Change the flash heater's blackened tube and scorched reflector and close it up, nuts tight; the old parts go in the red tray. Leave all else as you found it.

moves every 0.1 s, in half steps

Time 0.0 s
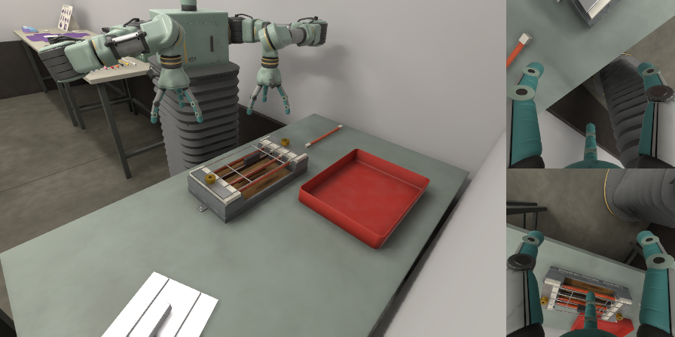C534 R441586453500600500582500558143t500418647i571541647m429541647e374543437 L515593490500600500419500442142t500582647i571459647m429459647e561535544

R500498502 L500498502
B503498500
B510492501
B521484503
B531476505
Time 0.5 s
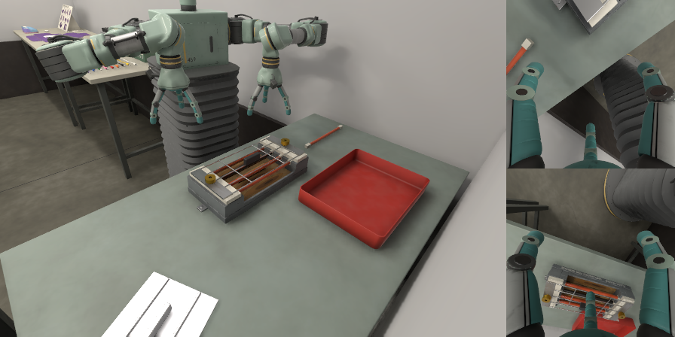C534 R441586448500600499581501558143t500418647i571541647m429541647e375543432 L516593486500600500419500442142t500582647i571459647m429459647e560535540

B540469506
B547463506
R496498500 B552460507
B554459507
B553459508
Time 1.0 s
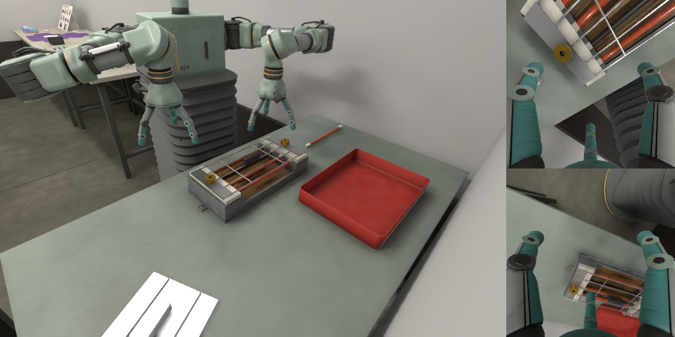C534 R443587416500600500580500560143t500418647i571541647m429541647e377543402 L516593455500600500420500440142t500582647i571459647m429459647e560535514

B550461507
B544466506
B537472505
B528479504
B518486503
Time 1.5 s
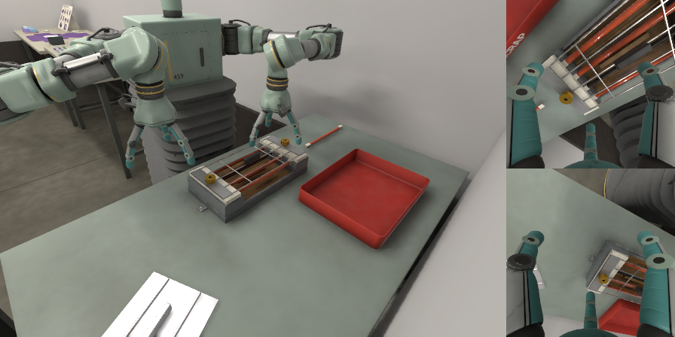C534 R445587392500600500579500562143t500418647i571541647m429541647e379543375 L517593433500600501421500438142t500582647i571459647m429459647e560535491

hold
hold
hold
hold
hold
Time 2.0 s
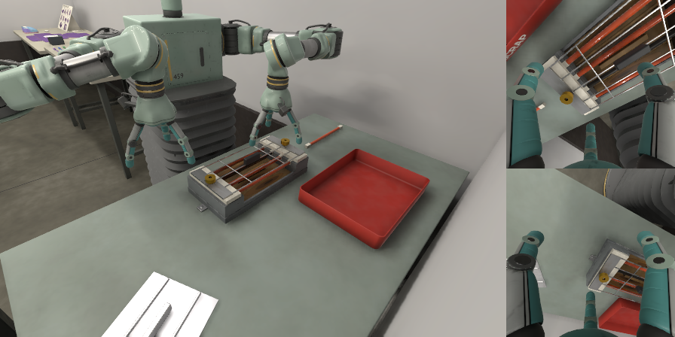C534 R445586393500600500579500562143t500418647i571541647m429541647e380543372 L518593433500600500421500438142t500582647i571459647m429459647e560535488

hold
hold
hold
L498496506
hold
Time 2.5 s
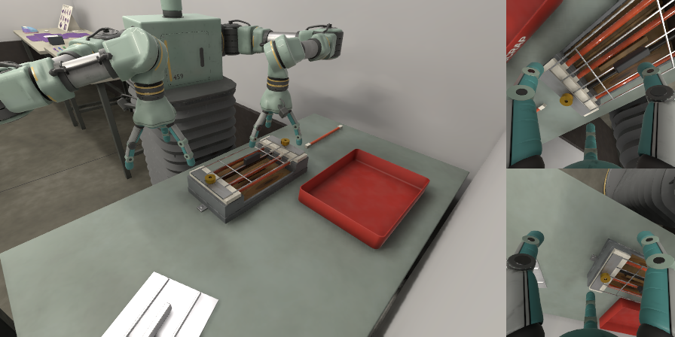C534 R445586392500600500579500562143t500418647i571541647m429541647e379543372 L517593432500600500421500438142t500582647i571459647m429459647e560535488

hold
hold
R502498502t500502500i499499500m501499500 L500498502500504500500t500498500i498501500m502501500
R504500504500502500500t500510500i492495500m508495500 L500498504500508500500t500490500i491505500m509505500
R506500504t500512500i490494500m510494500 L503500508500512500500t500488500i490506500m510506500
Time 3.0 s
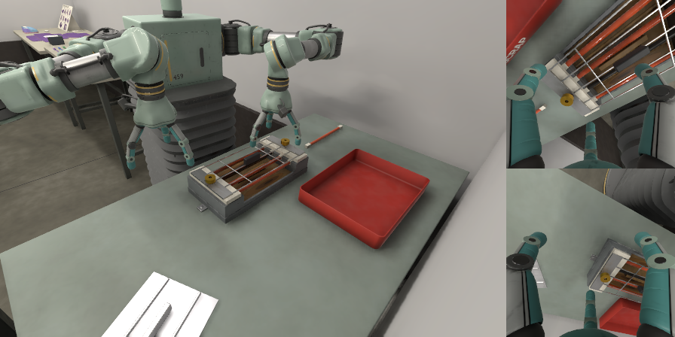C534 R445587392500600500579500561135t500425647i565538647m435538647e380543372 L518593432500600500420500440135t500575647i565462647m435462647e560535488

R508502503500504500500t500510500i491495500m509495500 L505500510500516500500t500490500i490506500m510506500
R512502503t500507499i491495499m509495499 L507500510500520500500t500493500i491505500m509505500
R514504503500504500500t500506500i491495500m509495500 L507500510500524500500t500494500i490506500m510506500
R516504503500504500500t500505500i491495500m509495500 L507502512500528500500t500495500i490506500m510506500
R516504503500506500500t500506500i490494500m510494500 L507502512500532500500t500494500i490505500m510505500
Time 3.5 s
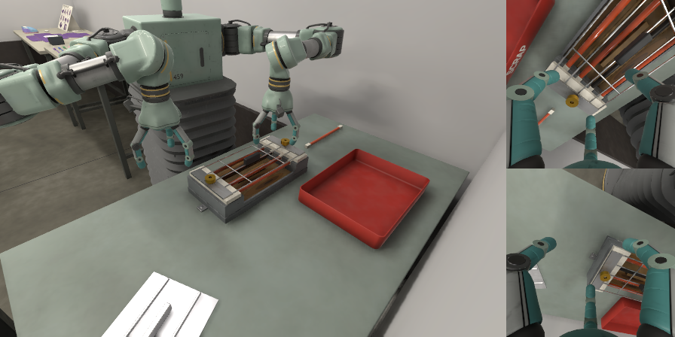C534 R448588392500600500580500559106t500436647i551530647m449530647e382544372 L519594434500600501411500454104t500564647i550471647m450471647e561534490

R518506503500506500500t500507500i490494500m510494500 L509502513500536500500t500493500i490506500m510506500
R518506503498506500500t500508500i490494500m510494500 L509502513500538500500t500492500i490506500m510506500
R522508502498506500500t500508500i490494500m510494500 L511504515500540500500t500492500i490506500m510506500
R524508502500508500500t500508500i490494500m510494500 L511504515498540500500t500491500i490506500m510506500
R526508502500508500500t500508500i489494500m511494500 L511502515498540500500t500491500i489506500m511506500
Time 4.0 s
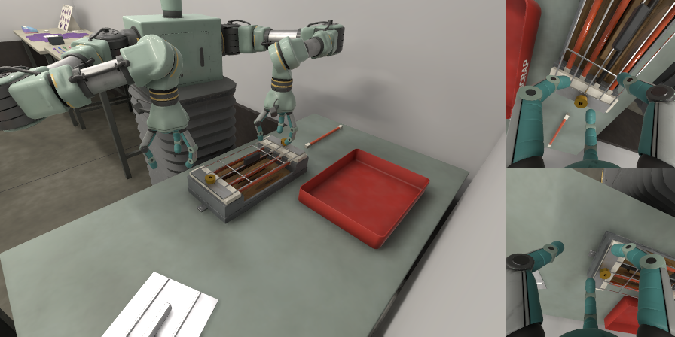C534 R452590392500600500583500555074t500449647i536521647m464521647e387546372 L521595436500600500402500480072t500551647i535480647m465480647e562533493

R526510502500508500500t500509500i489494500m511494500 L509502515500542500500t500491500i490506500m510506500
R528510502500508498500t500512500i495497500m505497500 L509502515500542500500t500488500i495503500m505503500
R528512502500510498500t500512500i495498500m505498500 L509502513500542500500t500488500i496502500m504502500
R530510502500510498500t500512500 L511504515500540500500t500488500
R532510504500510500500t500504499i491495498m509495498 L511504515500540500500t500490497i485508495m515508495
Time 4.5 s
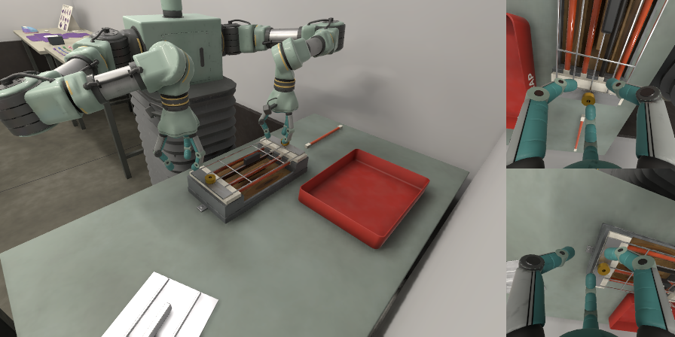C534 R458592392500600500587500550049t500466647i527516647m473516647e392548371 L523596439500600500400500509048t500533647i527484647m473484647e563531496

R532512504500510500500t500516494i477486489m523486489 L511504515500540500500t500497500i499500500m501500500
R530512504500510500500t500505499i495497498m505497498 L509502515500540500500t500499500
R528512502498510500500t500500501i508504502m492504502 L509502513500542500500
R528510502498508500500 L509502513500542500500
R526510500500508500500 L509502513500542500500
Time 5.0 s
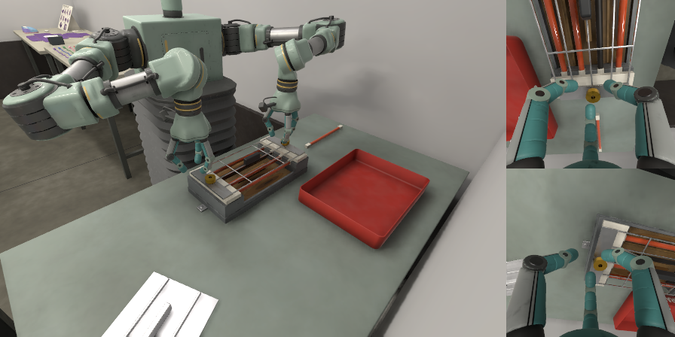C534 R465595392500600500590500544043t500470646i525514646m475514646e399550372 L526597442500600500408500538045t500531646i526484647m474484647e564530499

R526508502500508500500t500499501 L511504515500540500500i501500500m499500500
R524508502500508500500i501501501m499501501 L509504515500540500500
R522506502500506500500 L509502513500540500500
R518508503500506500500 L509502513500538500500
R516506501500506498500 L509502511500536500500
